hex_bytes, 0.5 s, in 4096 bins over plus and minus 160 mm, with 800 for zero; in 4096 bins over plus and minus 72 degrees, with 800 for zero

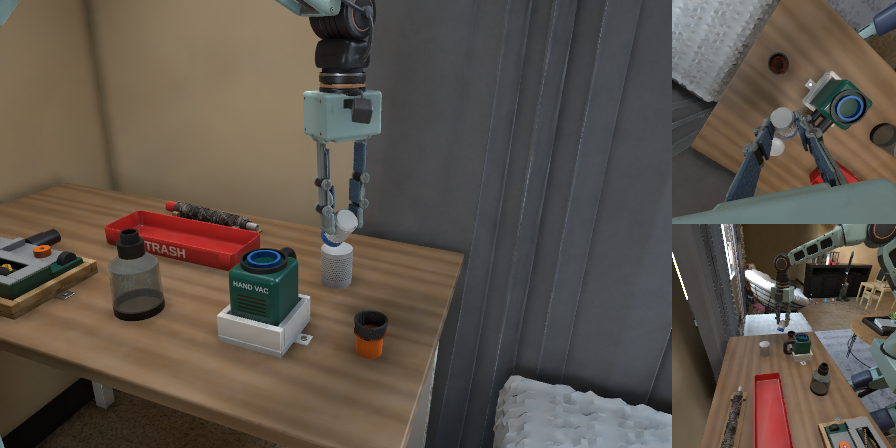R 17 274 686, 3 100 -4, -85 1 -53, 36. Base. Camera 448, 1 39 92, 100 -3 0

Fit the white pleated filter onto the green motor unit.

715CCF5E9820B567C3C25800800800
